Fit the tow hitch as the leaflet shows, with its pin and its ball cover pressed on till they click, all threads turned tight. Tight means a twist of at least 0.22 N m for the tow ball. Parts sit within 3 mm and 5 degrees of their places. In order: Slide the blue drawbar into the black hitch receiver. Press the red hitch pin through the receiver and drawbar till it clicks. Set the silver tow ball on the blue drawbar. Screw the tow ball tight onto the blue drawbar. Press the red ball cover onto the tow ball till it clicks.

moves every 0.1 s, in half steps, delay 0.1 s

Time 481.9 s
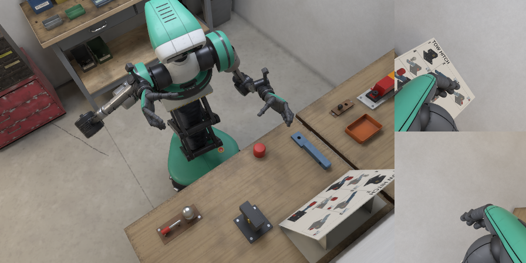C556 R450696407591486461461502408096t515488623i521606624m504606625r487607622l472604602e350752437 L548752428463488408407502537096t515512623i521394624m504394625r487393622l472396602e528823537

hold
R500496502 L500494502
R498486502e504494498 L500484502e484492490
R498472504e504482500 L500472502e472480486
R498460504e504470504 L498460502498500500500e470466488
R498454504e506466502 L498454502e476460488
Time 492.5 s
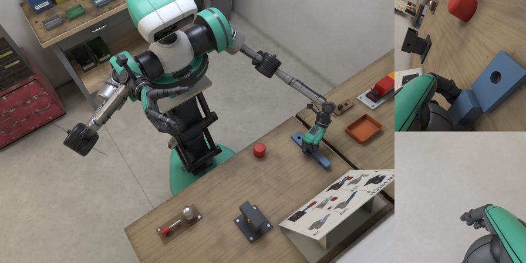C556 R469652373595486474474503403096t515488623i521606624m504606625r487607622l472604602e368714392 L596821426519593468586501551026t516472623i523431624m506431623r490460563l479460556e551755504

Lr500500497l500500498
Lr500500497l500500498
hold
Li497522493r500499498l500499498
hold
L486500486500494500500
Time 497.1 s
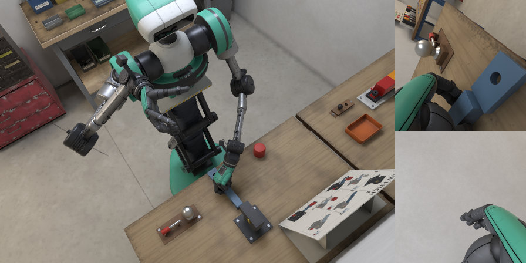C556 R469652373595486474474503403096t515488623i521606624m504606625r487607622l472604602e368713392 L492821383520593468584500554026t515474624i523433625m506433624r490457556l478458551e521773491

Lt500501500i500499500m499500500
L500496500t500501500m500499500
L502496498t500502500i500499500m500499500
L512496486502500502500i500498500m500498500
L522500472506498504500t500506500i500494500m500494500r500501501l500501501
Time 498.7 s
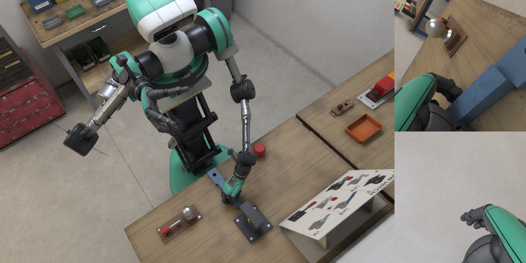C556 R469652373595485474474503403096t515488623i521606624m504606625r487607622l472604602e368713392 L500821373514597479583500556037t515479624i524428625m506428626r490460566l478461560e520765477

Li500499500m500499499
Lt500497500
Lt499497500
Lt499497500
Lt500497500m500500501
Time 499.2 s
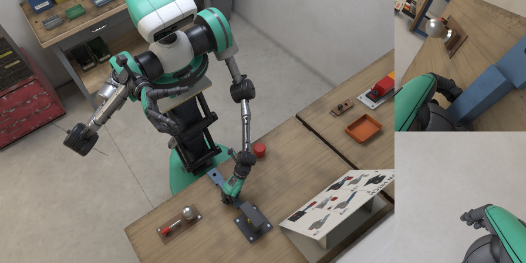C556 R469652373595485474474503403096t515488623i521606624m504606625r487607622l472604602e368713392 L500821373514597479583500556033t515475624i524427625m507427625r490460566l478461560e520765477

Lt500497500
hold
Lt501485496i499508498m499508497r500500499l501500499
Lt504468487i498518495m499517493r500500497l501500497
Lt506456476i497525492m499524489
L500500500t506460479i498523493m499521491r500500497
Lt504466485i498519495m499518494r500500497l501500497
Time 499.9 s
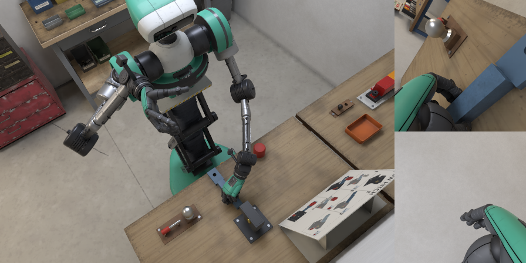C556 R469652373595486474474503403096t515488623i521606624m504606625r487607622l472604602e368713392 L500822373514597479583500556026t515470624i523429625m506429625r490460563l479461557e520765477

Lt504469487i498518496m500516495r500500497
Lm500516494r500500497
Lr500500497l500500498
L500498500498500498500
L498488502494500496500
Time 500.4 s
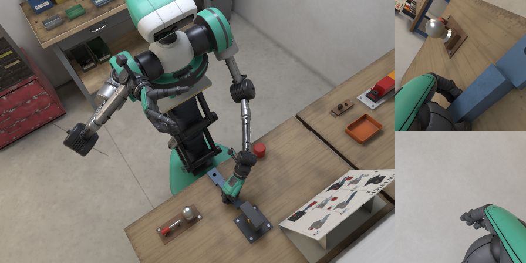C556 R469652373595485474474503403096t515488623i521606624m504606625r487607622l472604602e368713392 L500821373514597479583501556026t515470624i523429625m506429625r491460559l479461554e520765477

L496476504488500492500r500499498l500499498
L494464504482502488500t504464483i498520494m499518493
L492454504478502486500t504460479i498522492m499520491
L496448500478500486500t505456475i498525491m499522490r499499499l500499499
L502454492480500488500t505457476
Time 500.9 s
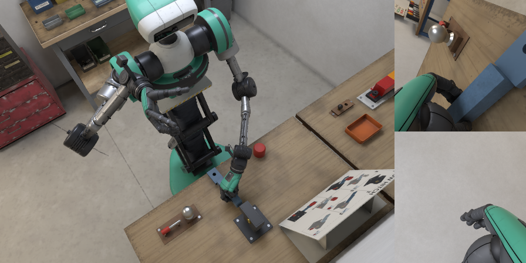C556 R469652373595486474474503403096t515488623i521606624m504606625r487607622l472604602e368713392 L500815373523591465583500555026t515470624i524430625m506429625r491460557l479460551e522768483

L506462486482500488500m499522491r499498499
L506468488484502490500l500499500
L502476494490502494500
hold
hold
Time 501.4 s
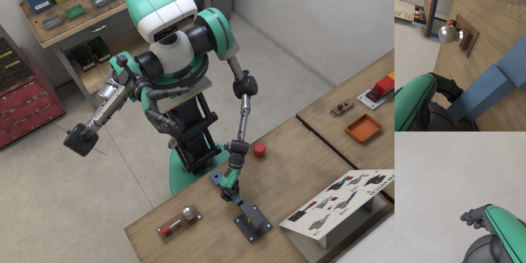C556 R469653373595486474474503403096t515488623i521606624m504606625r487607622l472604602e368713392 L501808370529584454584500554025t516470624i525430625m507430625r490458556l478458551e523769486

hold
L502492502498496498500
L508490500498494498500
L510490494
L510492488
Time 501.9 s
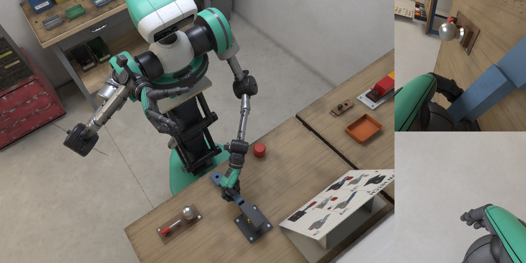C556 R469652373595486474474503403096t515488623i521606624m504606625r487607622l472604602e368713392 L503808370531583454582500557026t516470624i525430625m508430625r490458556l478458551e523769486

L510492486
L510492486
L508492488
L506496492
hold
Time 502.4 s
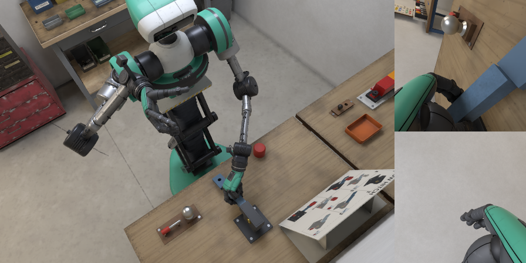C556 R469652373595486474474503403096t515488623i521606624m504606625r487607622l472604602e368713392 L505808366531583454582500557025t516470624i525430625m508430625r490458556l478458551e523767483

hold
hold
L504502496t503465484i496518494m498516494
Lt500487497i499506499m499506499
L504500496t500501500i500499500m500499500
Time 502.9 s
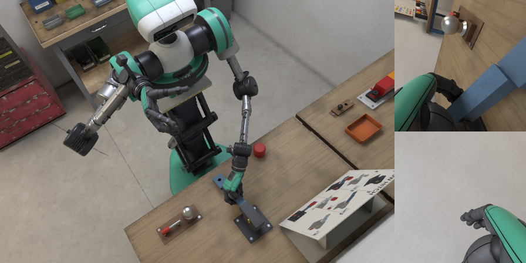C556 R469652374595485474474503403096t515488623i521606624m504606625r487607622l472604602e368713392 L505808366531583454583501556026t516470624i525430625m507430625r490458556l478458551e523767483

L504500496t500501500i501499500
L504502500t499501500i500498500m500498500
L498502506t499501499i500498500m500497500
L484500524t499506499i500495500m500494500r500501501l500501501
L470500542t499513500i499490500m500489500r500503503l500500503
